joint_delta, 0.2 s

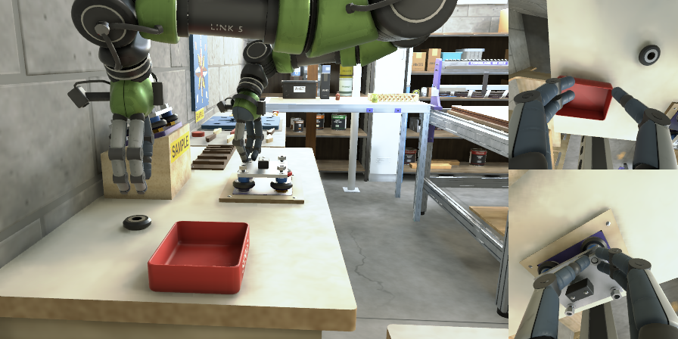R joints -7 19 65 40 -77 96, 581 -91 70, 1 -1 -100, -10 -100 1, 8, tips 0 -13 145, 12 11 146, -12 12 146. L joints 25 18 76 40 -96 90, 558 367 131, 0 0 -100, 37 -93 0, 54, tips 0 36 145, 12 -35 146, -12 -35 146. Torso joints 829. Base. Camera 176 871 291, 36 -90 -24, -93 -37 0

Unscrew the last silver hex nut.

R499582372474321213492t500511495i500492497m500492497 L500500500500500500501t500500500i500500500m500500500 B500500500
